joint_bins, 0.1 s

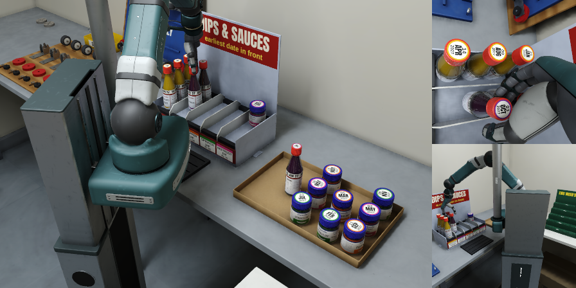R joints -87 36 89 43 -16, 81 559 235, 14 -39 -91, -17 89 -41, 43, tips 15 18 125, 24 76 126, 7 76 126. Torso joints 742. Base. Camera 390 -868 963, -14 80 -58, 99 15 -3

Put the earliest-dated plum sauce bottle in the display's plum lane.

128 127 128 129 128 114 128 128 128 128 128 128 128 128 128 128 128 128 128
